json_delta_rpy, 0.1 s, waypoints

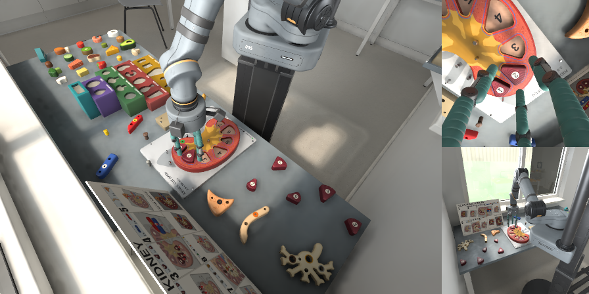R 496 -63 68, 0 2 -100, 38 92 2, 63. Base. Camera 850 178 653, -56 -22 -80, -43 90 4

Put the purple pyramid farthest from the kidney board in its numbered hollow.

{"arm": {"position": {"x": -3.0, "y": 51.0, "z": 11.5}, "rotation": {"roll": -0.3, "pitch": 0.8, "yaw": 21.4}, "grip": 0.39}}
